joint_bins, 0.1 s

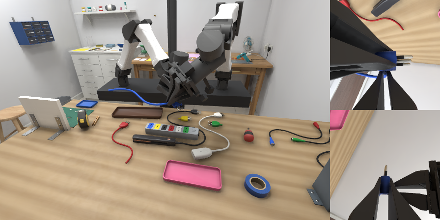R joints 54 37 101 -38 150 73, 498 94 977, 99 -11 -9, 13 43 89, 13. L joints 14 33 71 38 48 -9, 524 69 993, 27 -76 -58, 69 58 -43, 6. Camera 978 141 1227, -85 -17 -50, -17 98 -4

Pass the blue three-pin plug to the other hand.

128 128 128 129 128 128 11 128 128 128 128 128 128 75
